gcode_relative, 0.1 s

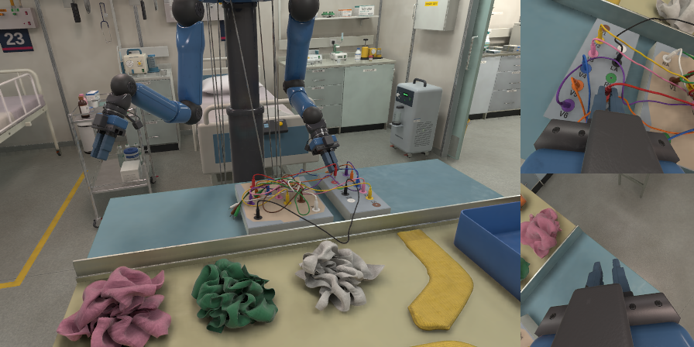R 432 -531 254, 45 -40 -80, -66 -75 0, 21. L 392 239 96, 69 14 -70, 20 -98 0, 10. Base. Camera 1483 -239 630, -89 17 -42, 20 98 -3

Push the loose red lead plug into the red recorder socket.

T2 G91 G1 X0.3 Y-0.1 Z-1.4 A0.0 B0.0 C0.0 S0.1
